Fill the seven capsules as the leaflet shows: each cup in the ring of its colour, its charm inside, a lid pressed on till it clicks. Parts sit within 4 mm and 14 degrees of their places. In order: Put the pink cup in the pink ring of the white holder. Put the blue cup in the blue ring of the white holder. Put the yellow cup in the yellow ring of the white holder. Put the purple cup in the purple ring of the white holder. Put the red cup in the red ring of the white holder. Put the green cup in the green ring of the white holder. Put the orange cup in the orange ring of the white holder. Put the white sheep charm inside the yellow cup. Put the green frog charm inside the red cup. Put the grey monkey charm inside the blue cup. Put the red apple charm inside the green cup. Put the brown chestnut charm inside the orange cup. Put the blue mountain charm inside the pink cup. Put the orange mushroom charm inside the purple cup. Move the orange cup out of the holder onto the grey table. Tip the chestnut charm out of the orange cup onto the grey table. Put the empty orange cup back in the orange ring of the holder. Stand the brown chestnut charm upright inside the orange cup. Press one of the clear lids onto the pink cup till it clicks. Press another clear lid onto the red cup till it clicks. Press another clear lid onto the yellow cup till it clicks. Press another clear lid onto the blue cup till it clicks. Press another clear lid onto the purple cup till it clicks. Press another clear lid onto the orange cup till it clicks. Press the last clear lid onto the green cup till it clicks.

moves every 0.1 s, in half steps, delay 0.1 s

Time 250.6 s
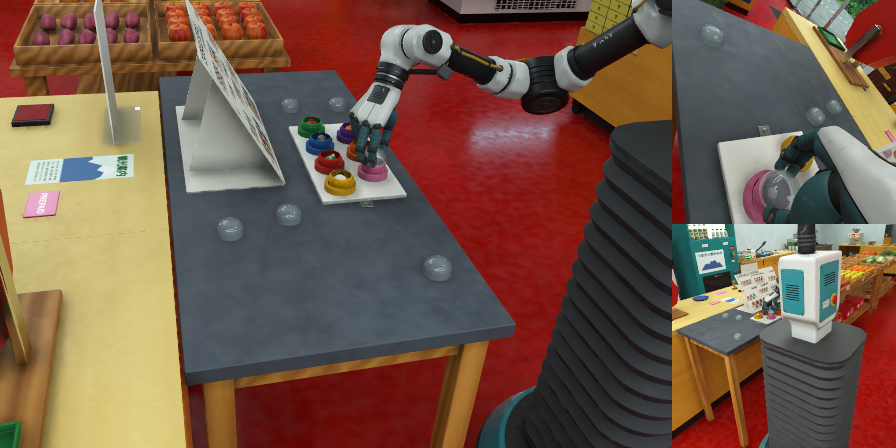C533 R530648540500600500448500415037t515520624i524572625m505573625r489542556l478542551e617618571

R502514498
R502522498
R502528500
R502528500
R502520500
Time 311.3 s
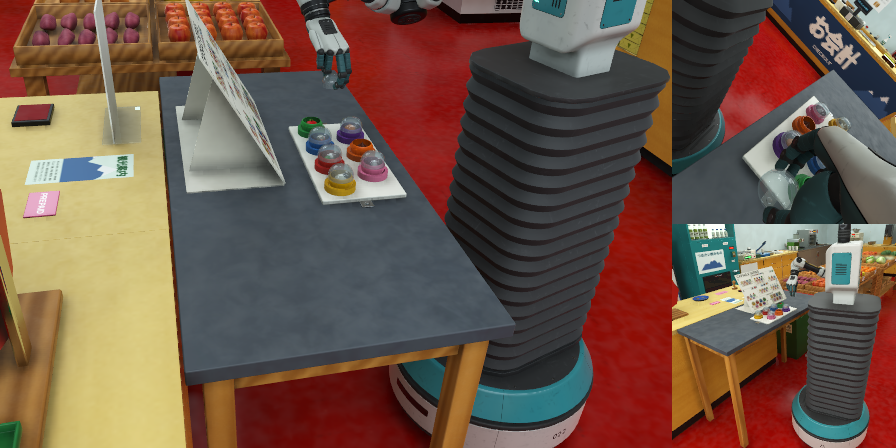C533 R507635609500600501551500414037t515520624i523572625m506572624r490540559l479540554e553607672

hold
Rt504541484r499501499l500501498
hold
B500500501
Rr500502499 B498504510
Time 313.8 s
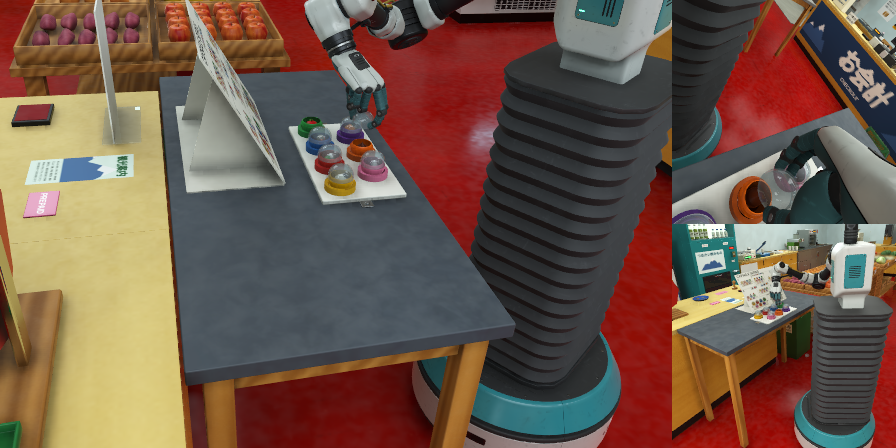C533 R524639561500600500575500434037t515520624i523572625m506573625r490543556l478542550e549609635

R502548500
R502534500
R504520500
R502508500
R502504500
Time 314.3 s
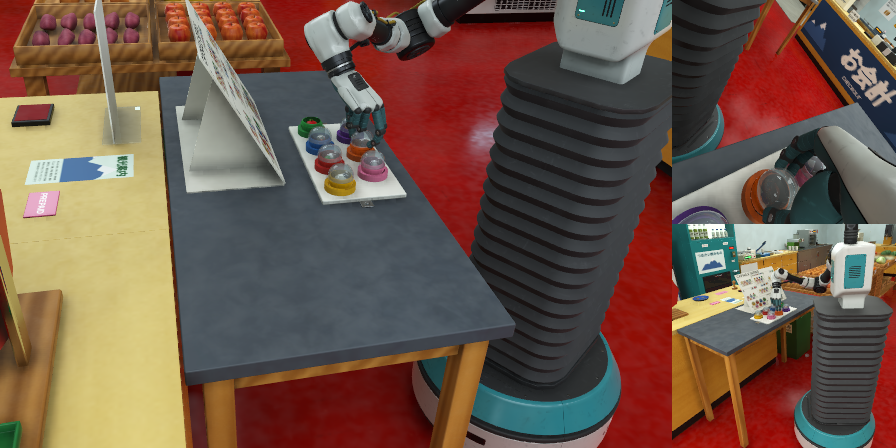C533 R524648561500600500575500434039t515519624i524573625m506574625r490543556l478542550e553614634

R502508500
R502514498
R502518498
R502522500
R502522500
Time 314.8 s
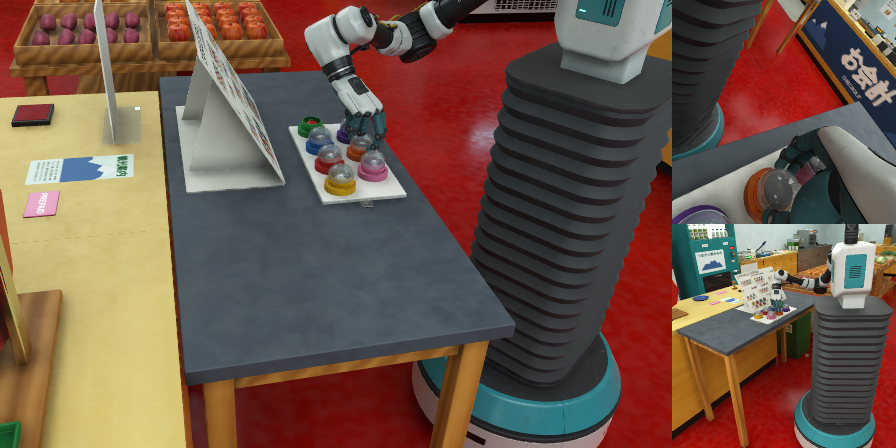C533 R524649561500600500575500434041t515517624i524572625m506573625r490543556l478542550e554615633

R500518500
R500508500
R500494500
R500484500
R502474500
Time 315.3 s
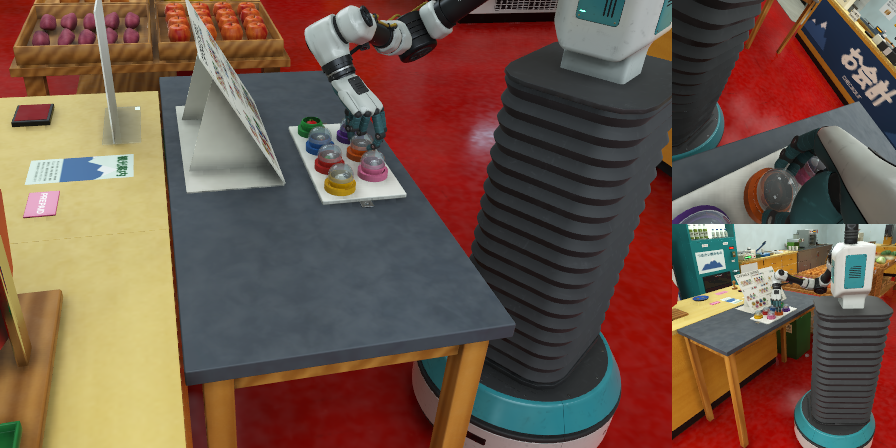C533 R524648561500600500575500434042t515517624i524573625m506574625r490543556l478542550e553614634

hold
R504488498
hold
R502496500
hold
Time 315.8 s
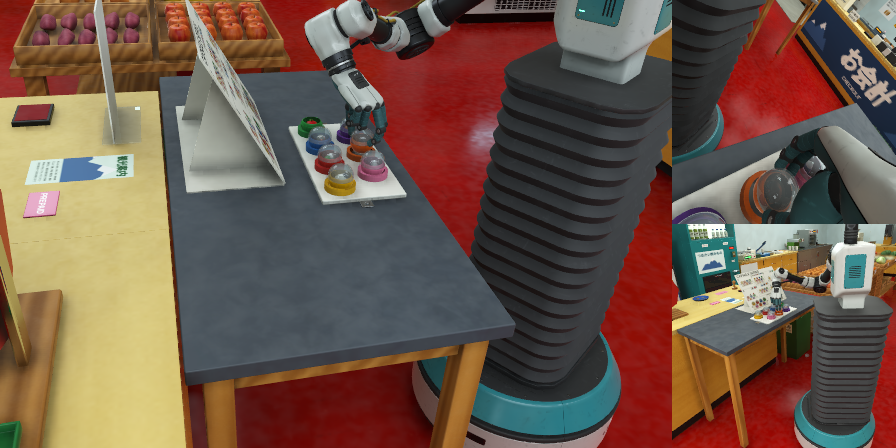C533 R524646561500600500575500434042t515517624i524573625m506574625r490543556l478542550e552613634

R502496500
hold
hold
R502496498
hold
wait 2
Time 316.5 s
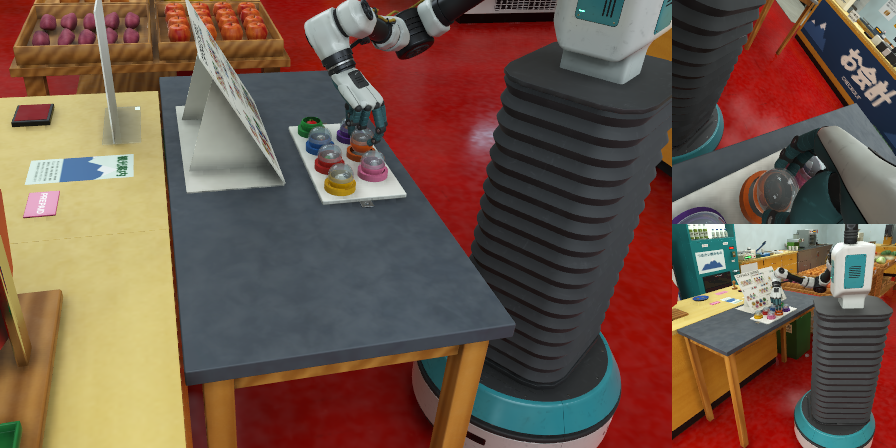C533 R524646561500600500575500434042t515517624i524573625m506574625r490543556l478542550e552613634

R502502498
R502508498
R502510498
R502510500
R502506500
R502502500t503535490i498483496m500483494
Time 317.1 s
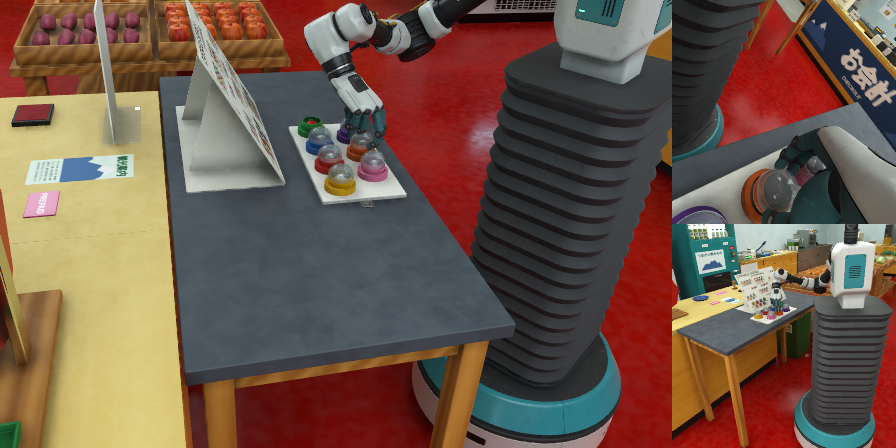C533 R524648561500600500575500434042t515517624i524573625m506574625r490543556l478542550e553614633

R502500498t501512498i499494499m500494498
R502500498t500499500i500501500m500501500
Rt500497500i500503500m500503500
Rt500496500i500505500m500505500
Rt500493500i499510500m500510500r500498504l500498504
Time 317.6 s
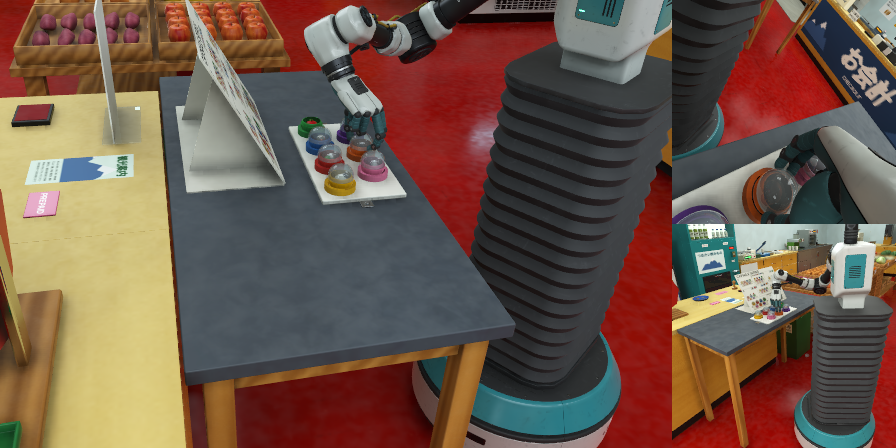C533 R524649561500600500575500434048t515513624i524575625m506576625r490543556l478542550e553615633

R502498500t500495500i499507500m501507500r500499504l500499503
Rt500499500i500503500m501502500r500498507l501498506
Rt500502500r500499504l501499503
R502494500r500500503l500500502
R502478500t500502500r500500502l500500502
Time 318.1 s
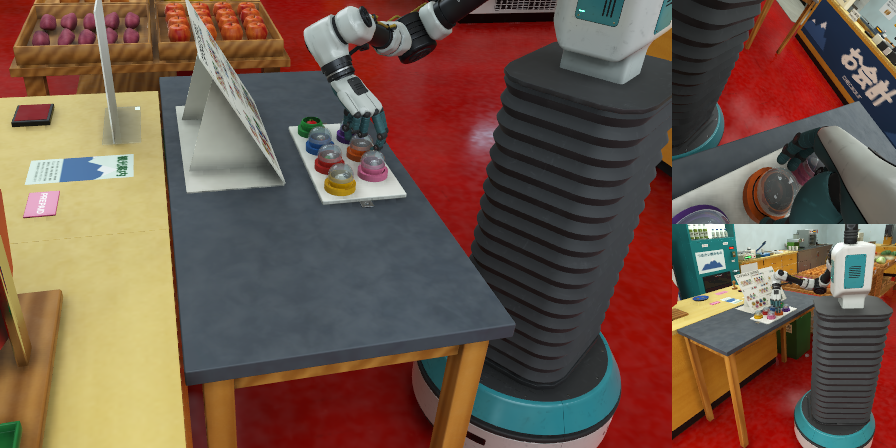C533 R524649561500600500575500434058t515510624i524582625m507583625r490541563l479539556e553615633

R502456500t500498500i500503500m500503500r500500502
R502436498r500500502
R504428500r500500502l500500502
R504438500
R502454500r500499501
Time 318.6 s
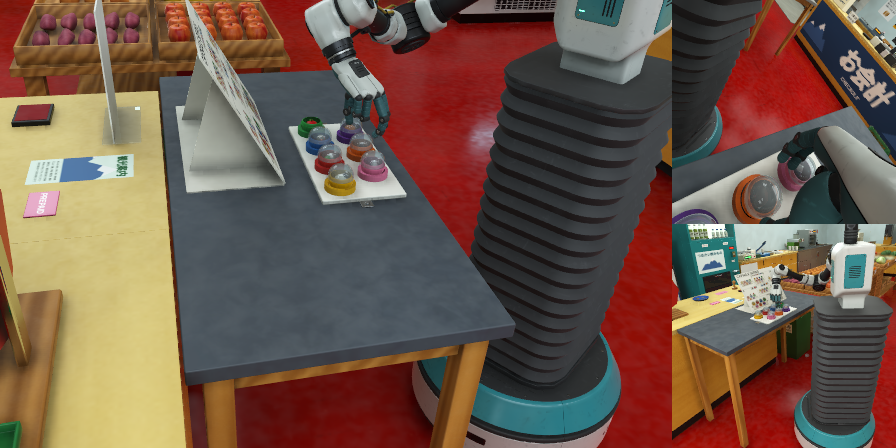C533 R524637561500600500575500434062t515509624i524585625m507585625r490541566l478539559e548607636

R502476498
hold
hold
hold
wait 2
R502498500
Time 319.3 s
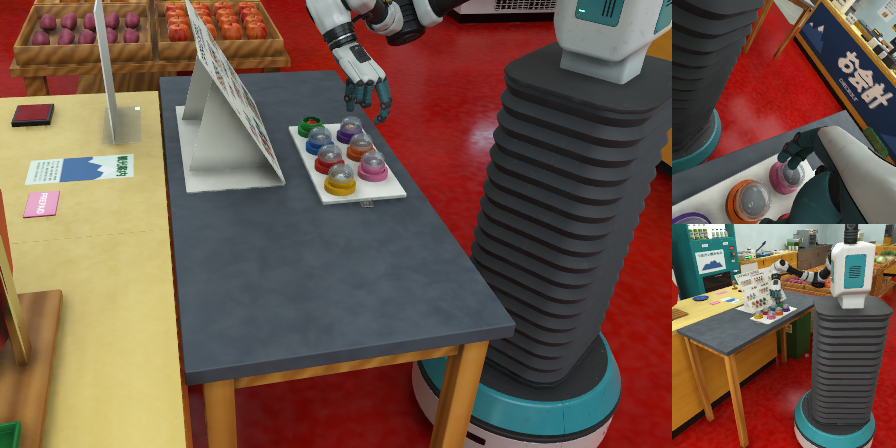C533 R524633561500600500575500434062t515508624i524585625m507585625r490540566l478539560e547606636

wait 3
B500499500
B499496500
B497491500
R502498502 B495486500
B493480500
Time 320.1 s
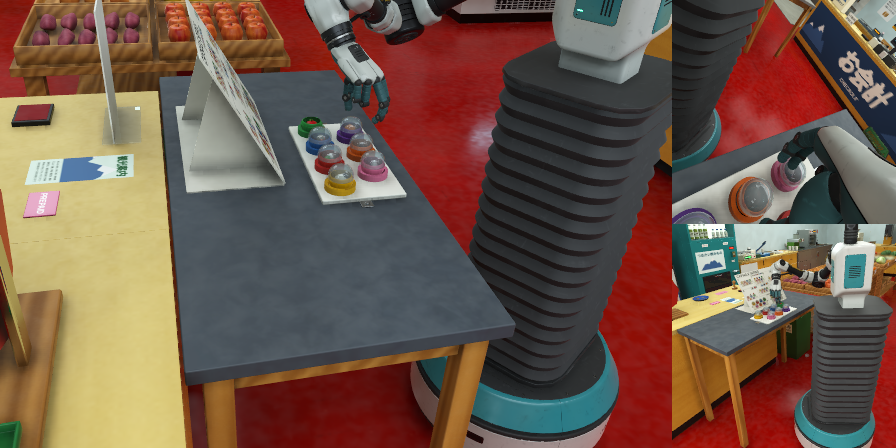C533 R522633563500600501575500434062t515508624i524585625m507585625r490540566l478539560e545606639

B492476500
B490472500
B489468500
B488465500
B487462500
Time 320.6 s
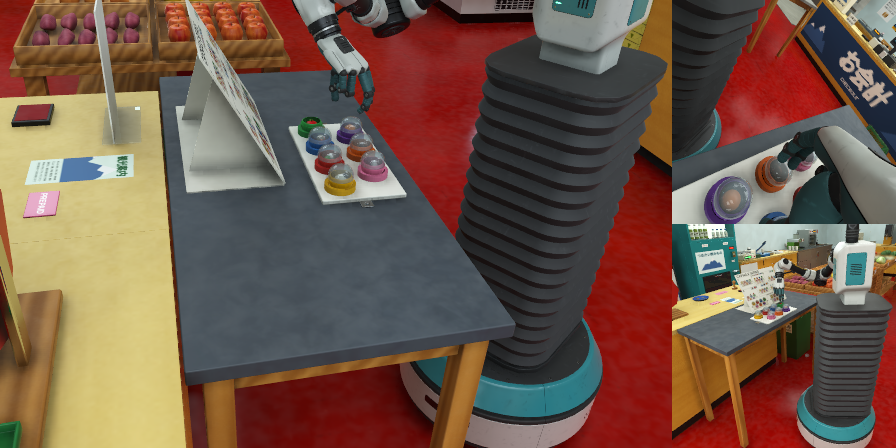C533 R514633578500600500575500434062t515508624i524585625m507585625r490540566l478539560e537606653

B486460500
B486458500
B485456499
B484454499
B485455500
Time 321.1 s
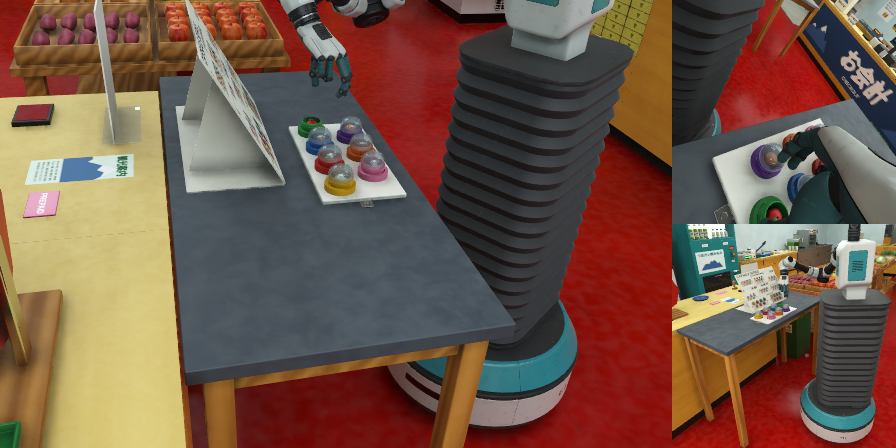C533 R502633599500600500575500434062t515508624i524585625m507585625r490540566l478539560e525606674

B485455500
B485456500
B485457500
B486459500
B487462500
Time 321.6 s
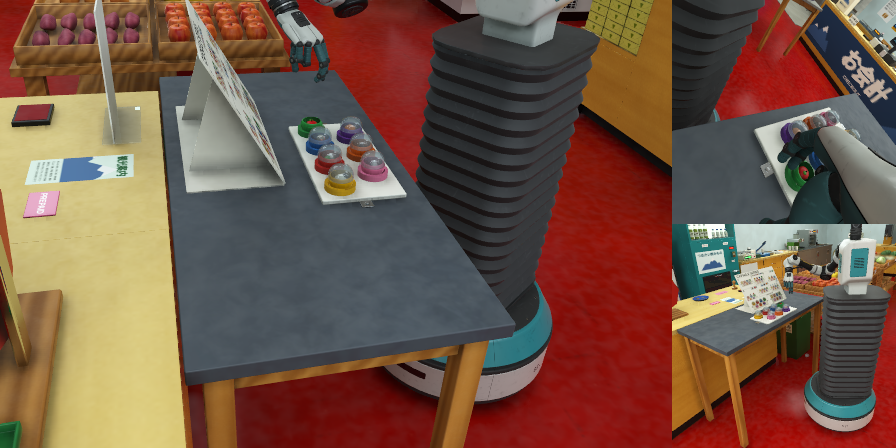C533 R490633620500600500575500434062t515508624i524585625m507585625r490540566l478539560e513606695

B488465500
B489468500
B491472500
B492476500
B493480500
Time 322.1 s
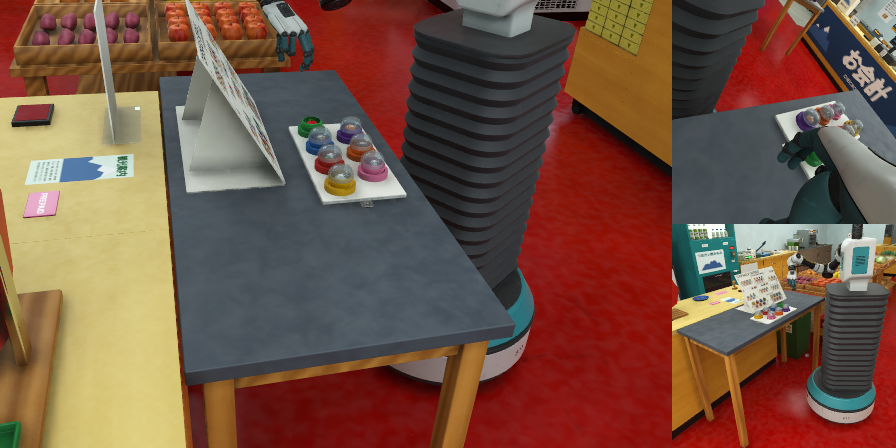C533 R481633635500600500575500434062t515508624i524585625m507585625r490540566l478539560e504606710

B495485500
B497490500
B498495500
hold
hold
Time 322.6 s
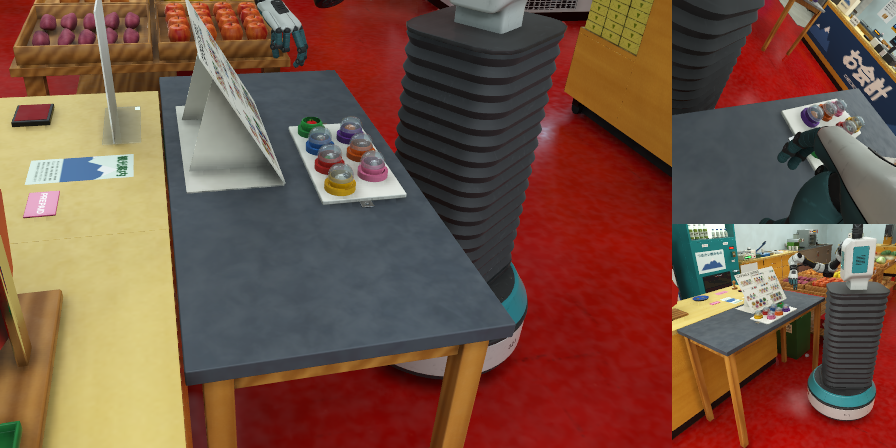C533 R479633639500600500575500434062t515508624i524585625m507585625r490540566l478539560e502606714

hold
hold
R492502506502508496500
R486504510504516492500
R476508516506524488500
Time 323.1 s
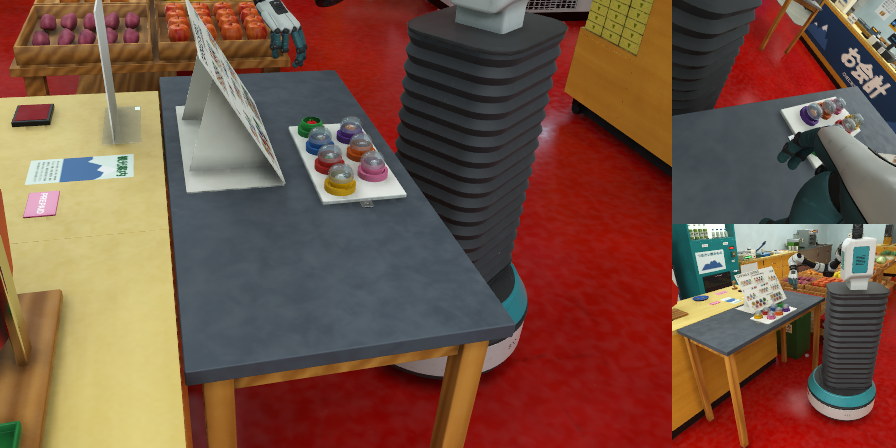C533 R478633639502600501573500431062t515508624i524585625m507585625r490540566l478539560e502606714

R470510518506530484500
R468512520508534482500
R470512520508534482500
R468512520508534484500
R470510518508534484500
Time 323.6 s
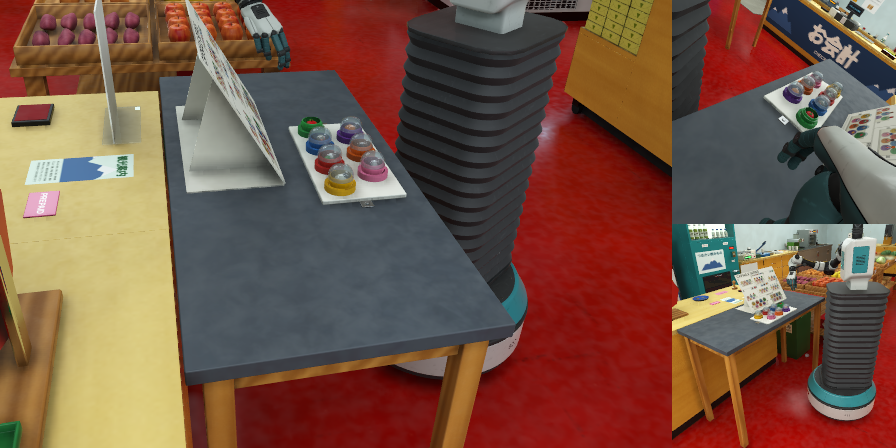C533 R469637645519598505548495413062t515508624i524585625m507585625r490540566l478539560e500601718

R472508516508534484500
R472508516508534482500
R468508516506534482500
R464508515506534482500
R456510519502534482500
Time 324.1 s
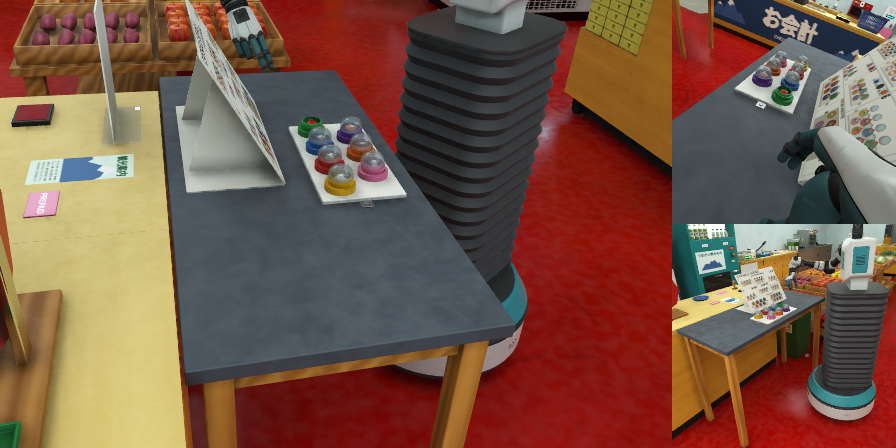C533 R461640649536593503519496402062t515508624i524585625m507585625r490540566l478539560e500599719

R452510517500534482500
R450506513498534482500
R450504505498534482500
R448504495498534482500
R448506487498534482500
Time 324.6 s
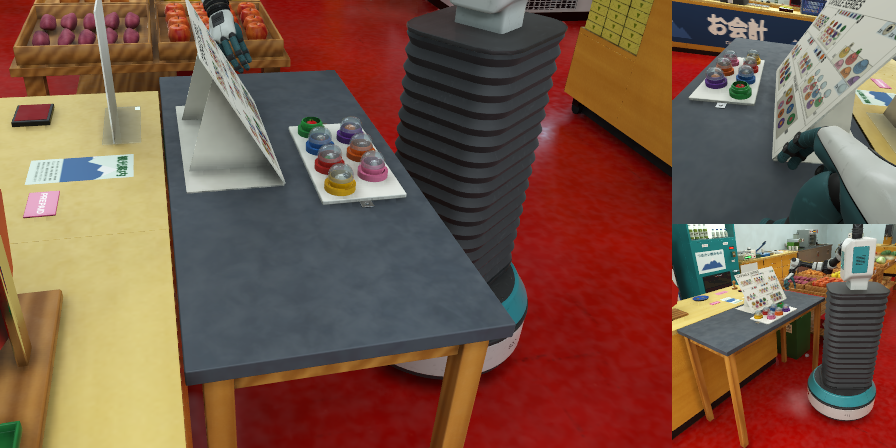C533 R448642651551586489488494401062t515508624i524585625m507585625r490540566l478539560e497600713

R454506485494532482500
R462506487492534484500
R470506490490534486500
R474506490490534486500
R474506490488534486500
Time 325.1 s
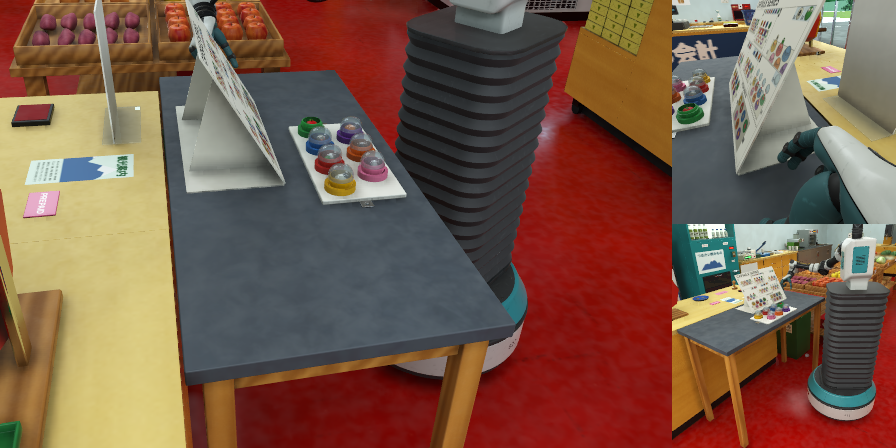C533 R438644647557576468459492409062t515508624i524585625m507585625r490540566l478539560e495600707

R474506488488534486500
R474508486488534486500
R472508484488534486500
R474510484488534486500
R474508484490532486500
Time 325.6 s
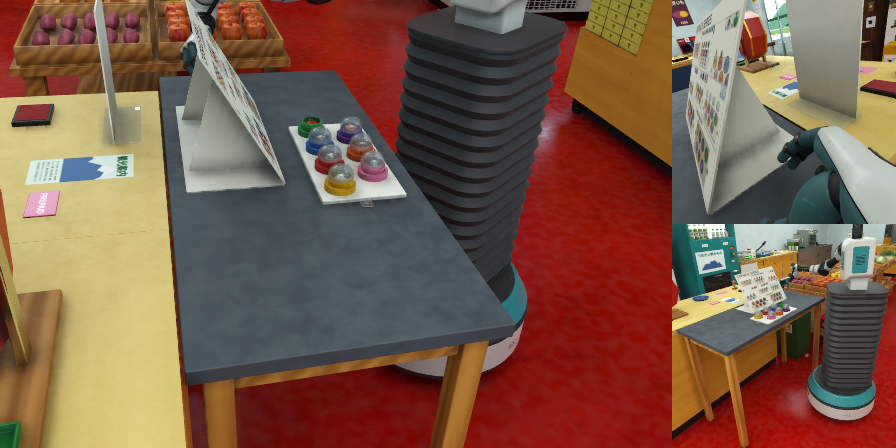C533 R430647642553563444433491427062t515508624i524585625m507585625r490540566l478539560e496602706

R482506488492524490500
R488502490494516494500
hold
hold
hold
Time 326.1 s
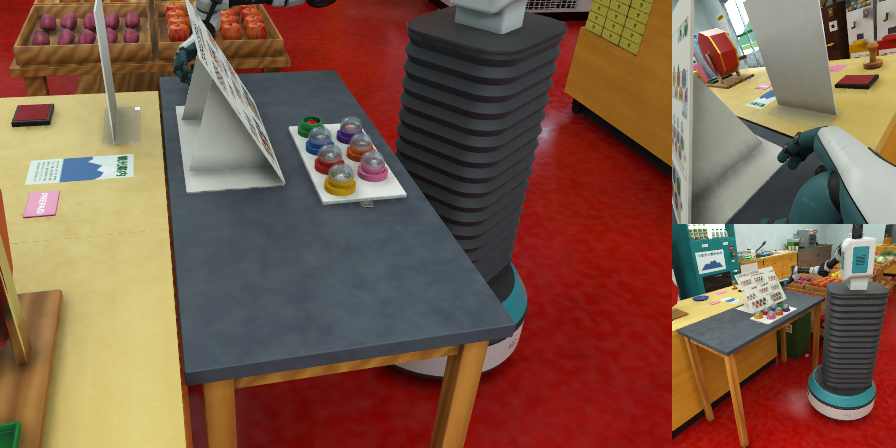C533 R427648639549558435424492436062t515508624i524585625m507585625r490540566l478539560e497603705

R504496500500502500500
hold
hold
R502494500
hold
hold
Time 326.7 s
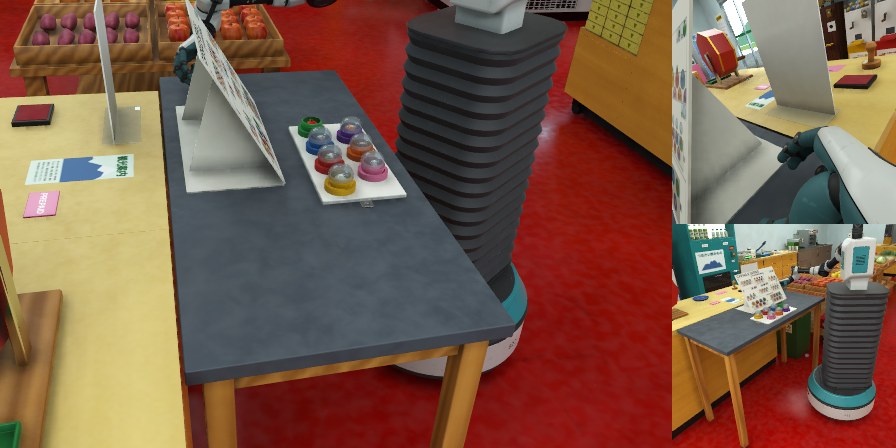C533 R426648640548558434423492437062t515508624i524585625m507585625r490540566l478539560e497603706

R506492518504492504500
R505488538510486508500
R503484560516478514500
R505484570520474516500
R505482578522472518500
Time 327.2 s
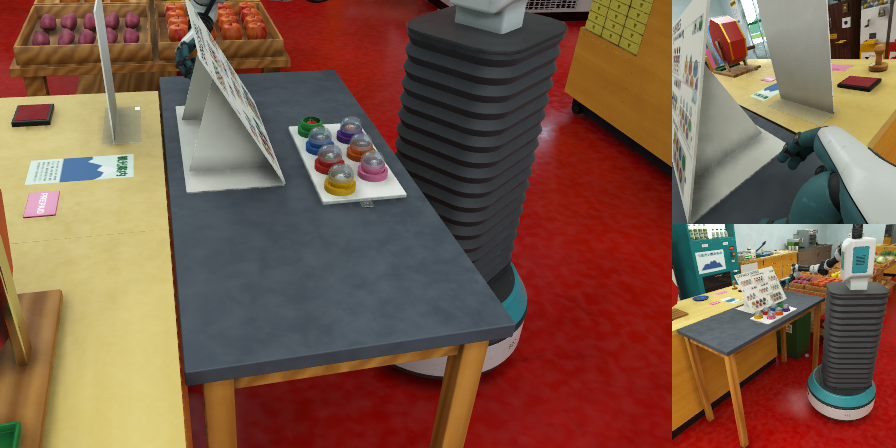C533 R426647651551568447433493426062t515508624i524585625m507585625r490540566l478539560e494599707

R509484578524472518500
R509482578522470518500
R509482578522470518500
R509484576522470518500
R509486578524470518500
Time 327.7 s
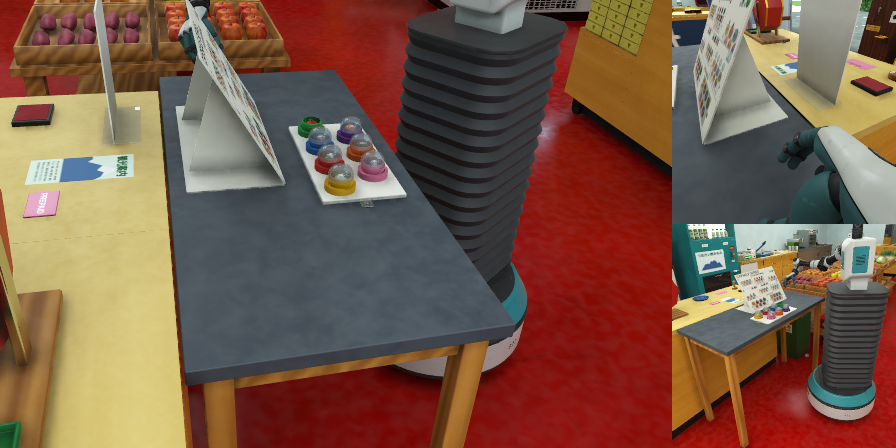C533 R427645672548584475455499411062t515508624i524585625m507585625r490540566l478539560e491592709

R509490578524470518500
R511494576522472518500
R513500574522472518500
R513506574522470518500
R513512572524470518500
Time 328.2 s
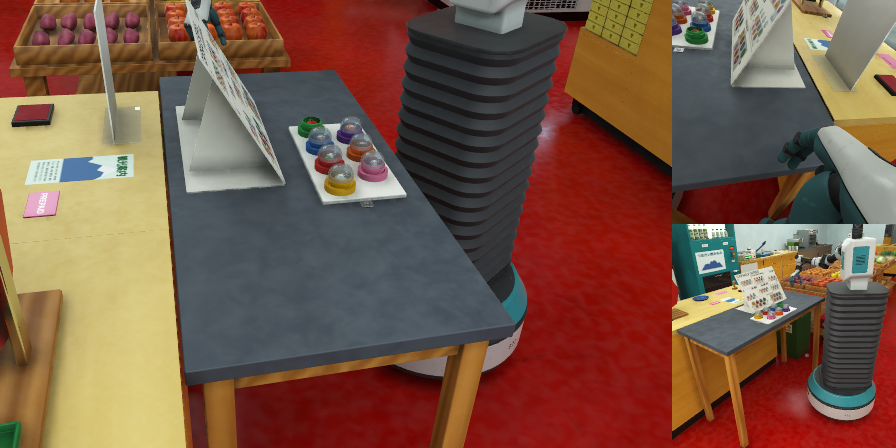C533 R428645693537593503478512403062t515508624i524585625m507585625r490540566l478539560e492589714

R513516568524472518500
R513520568522472518500
R513524568522470518500
R513526568522472518500
R513526562520474516500
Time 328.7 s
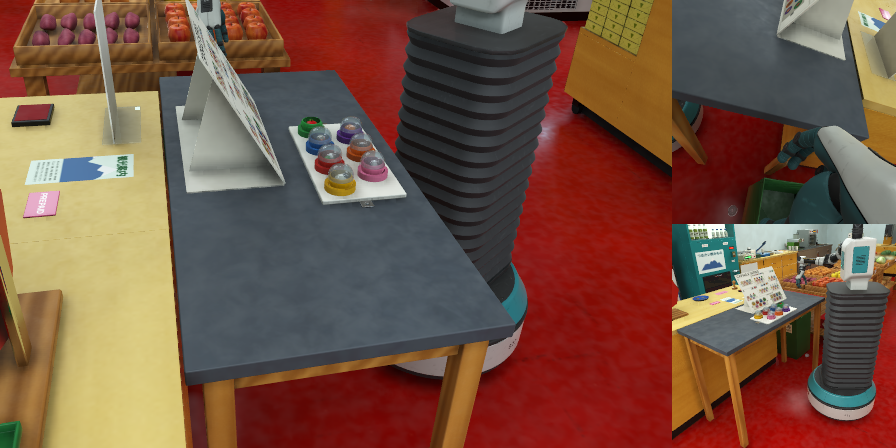C533 R429652711517594529500529404062t515508624i524585625m507585625r490540566l478539560e496588724

R511520548516480512500
R510512532512486510500
R508504516506492506500
hold
hold
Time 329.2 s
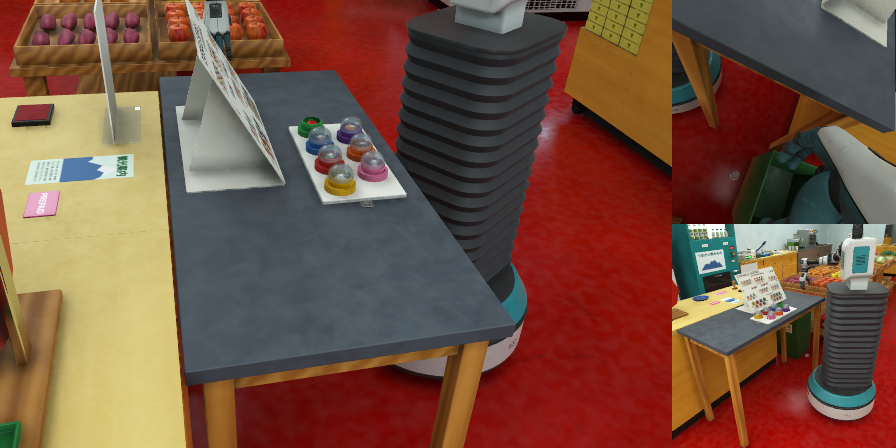C533 R429656720507592538508538408062t515508624i524585625m507585625r490540566l478539560e499585730

R504496498
hold
R504488488
R506474470504496500500
R511460442508494500500
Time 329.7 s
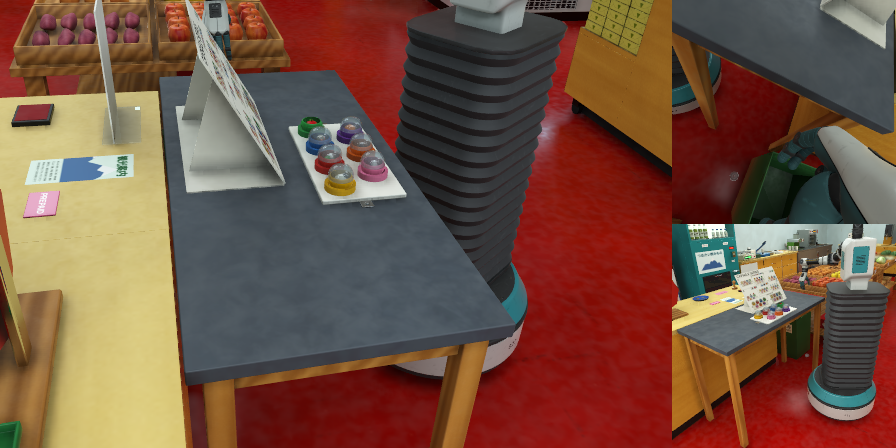C533 R429654717507592539509538408062t515508624i524585625m507585625r490540566l478539560e498585730

R519452416510492502500
R531452400512492502500
R545460397514492502500
R555472397512496504500
R563482401510500506500
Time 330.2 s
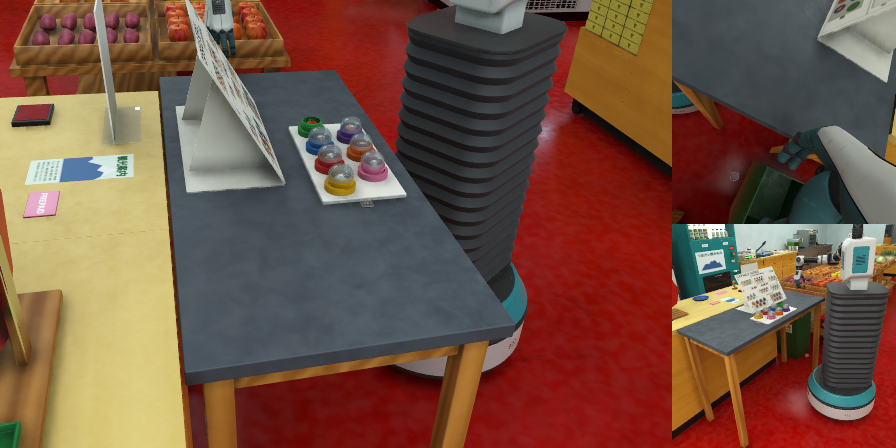C533 R437644694502587549513548413062t515508624i524585625m507585625r490540566l478539560e499586730

R571490403508504508500
R573494407504508512500
R575498407500512514500
R577500409494518514500
R575500411488522514500
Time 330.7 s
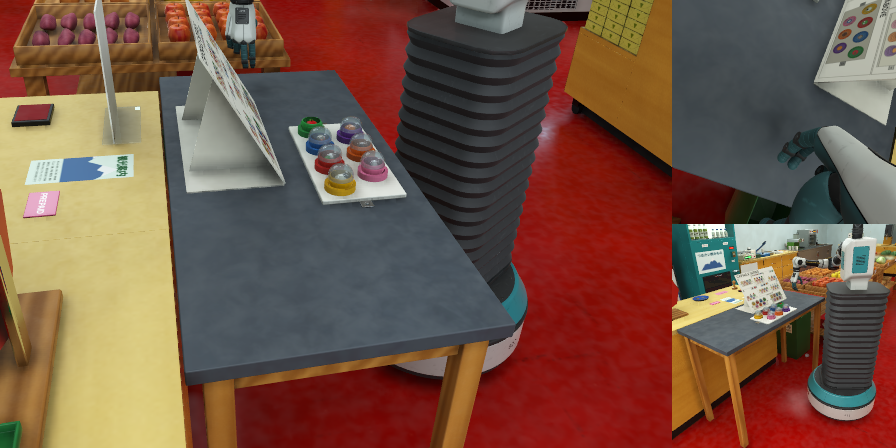C533 R455643670497586551501551414062t515508624i524585625m507585625r490540566l478539560e503597727

R571498415482526514500
R563496421478528514500
R553494429476528512500
R543492439476528510500
R535490444474528508500
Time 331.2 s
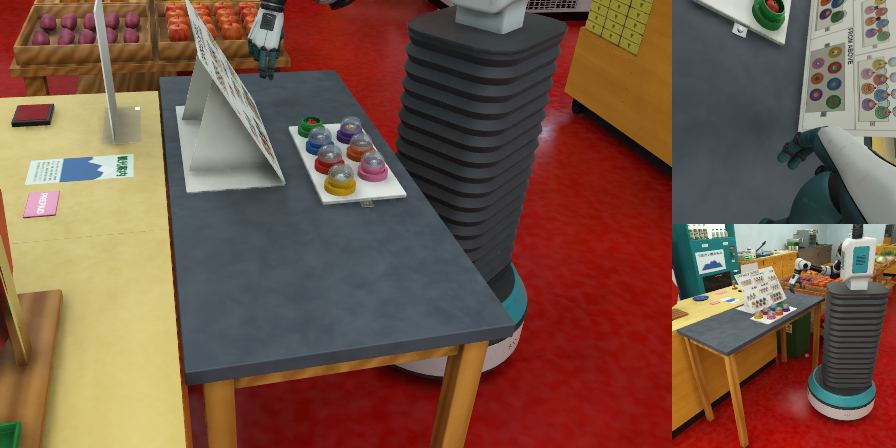C533 R470643650497594535474533409062t515508624i524585625m507585625r490540566l478539560e512612722

R529490448474528508500
R521488452474528508500
R515486456472530506500
R509486460472528506500
R505486464472528506500
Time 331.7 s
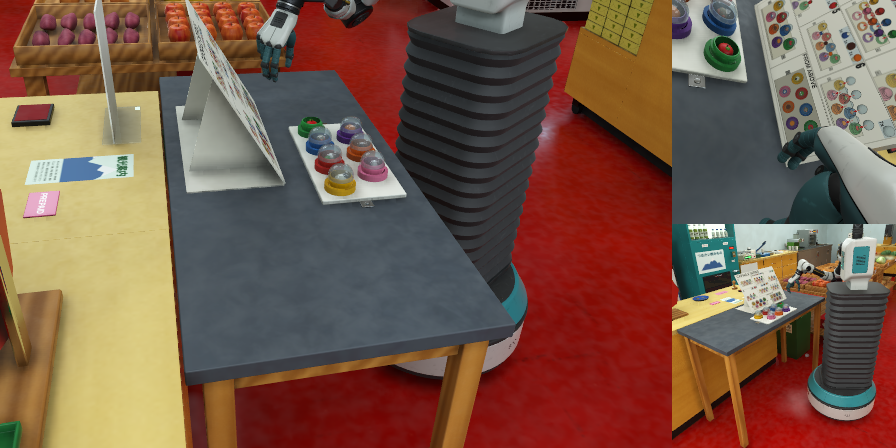C533 R474640638498599512450509414062t515508624i524585625m507585625r490540566l478539560e521621718

R500488466474528506500
R496488472478524506500
R494490478482518506500
R494494486488512504500
R498496492494506502500
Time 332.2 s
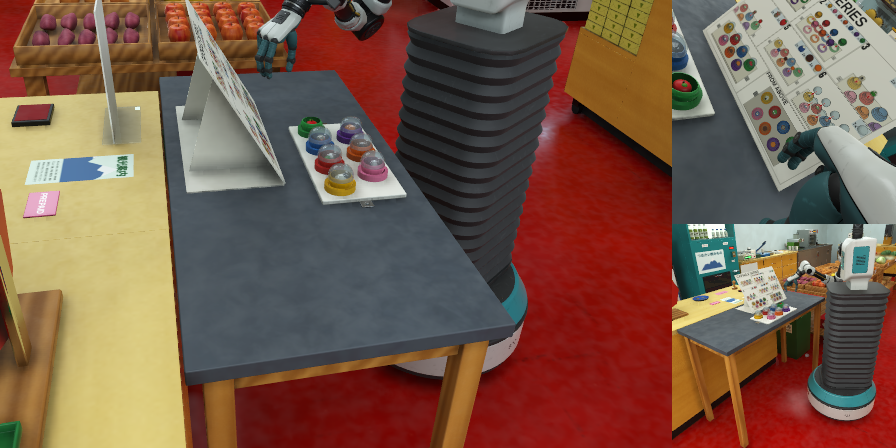C533 R473638631495600494435492425062t515508624i524585625m507585625r490540566l478539560e528628714

hold
hold
hold
B498500498
B494499490
B487498479
